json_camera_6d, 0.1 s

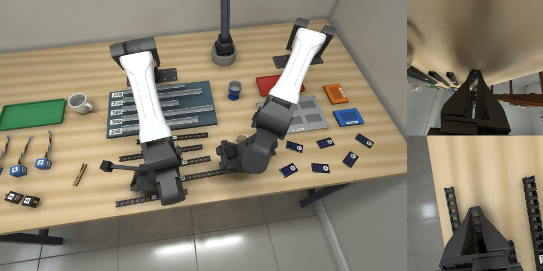R -208 152 658, -45 48 75, -17 -87 45, 14. L 72 106 680, -63 47 62, 18 86 -48, 14. Camera 664, -1 -47 -88
{"right": {"position": [-0.208, 0.152, 0.658], "rotation": [-0.876, -0.075, -0.476, -0.172, -0.874, 0.454], "gripper": 0.014}, "left": {"position": [0.072, 0.106, 0.680], "rotation": [0.757, 0.190, 0.626, 0.179, 0.860, -0.477], "gripper": 0.014}}

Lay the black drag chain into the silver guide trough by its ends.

{"right": {"position": [-0.208, 0.152, 0.658], "rotation": [-0.876, -0.075, -0.476, -0.172, -0.874, 0.454], "gripper": 0.004}, "left": {"position": [0.072, 0.106, 0.680], "rotation": [0.757, 0.190, 0.625, 0.178, 0.861, -0.477], "gripper": 0.004}}
